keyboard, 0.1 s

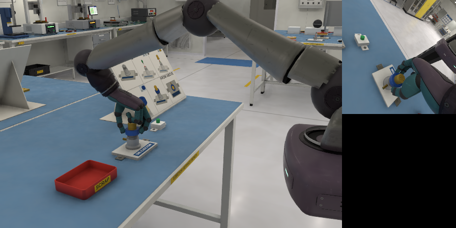R -121 373 955, 0 100 0, 100 0 9, 41, tips 15 18 125, 24 74 125, 6 74 125, -10 40 66, -21 40 59. Base. Camera 444, 0 32 95, 100 1 0

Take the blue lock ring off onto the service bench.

> x17 thumb 0 7 -1 index -1 -4 -1 middle 0 -4 -1 ring 0 0 -2 little 0 0 -2
